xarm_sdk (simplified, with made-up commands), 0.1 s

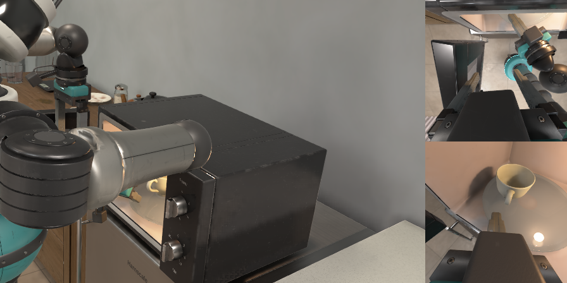R 437 201 67, 71 32 -62, 41 -91 0, 0. L 298 268 218, 0 0 -100, 0 -100 0, 80. Camera -219 -667 644, 68 65 -35, 72 -69 11
right.set_servo_cartesian([437.3, 200.7, 67.1, -180.0, -51.5, 24.3])
right.set_gripper_position(0)
left.set_servo_cartesian([297.8, 268.1, 217.8, 180.0, 0.0, 0.0])
left.set_gripper_position(850)

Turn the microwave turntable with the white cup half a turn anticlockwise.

right.set_servo_cartesian([425.7, 166.2, 64.2, -179.9, -51.0, 15.2])
right.set_gripper_position(2)
left.set_servo_cartesian([297.9, 268.4, 217.7, 180.0, 0.0, 0.0])
